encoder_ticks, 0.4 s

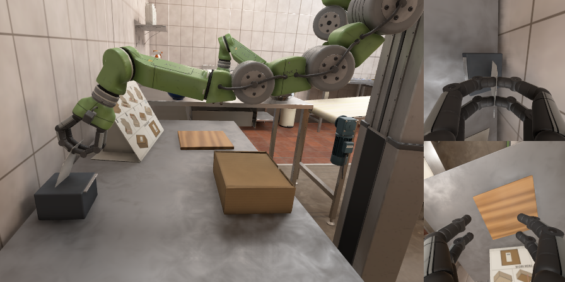R joints 26 -9 78 49 121 150 4, 493 -383 176, 8 0 -100, 0 100 0, 81, tips 18 -48 147, 18 49 147, -18 48 147, -18 -48 147. L joints 7 38 26 37 17 -85 -147, 776 314 141, 48 19 -86, 84 21 51, 0, tips 19 9 129, 18 -4 130, -18 -5 130, -18 6 131. Torso joints 742. Base. Camera 359 892 404, 12 -94 -33, -99 -14 5
2340,1947,2937,2603,3421,3754,2092,81,18,-48,147,18,49,147,-18,48,147,-18,-48,147,2126,2485,2339,2472,2237,1086,377,0,19,9,129,18,-4,130,-18,-5,130,-18,6,131,742,0,0,2048

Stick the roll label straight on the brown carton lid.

2339,1949,2936,2602,3422,3754,2093,81,18,-48,146,18,49,147,-18,49,147,-18,-49,146,2127,2474,2374,2495,2247,1059,381,0,19,5,127,18,2,126,-18,3,125,-18,-4,125,742,0,0,2048
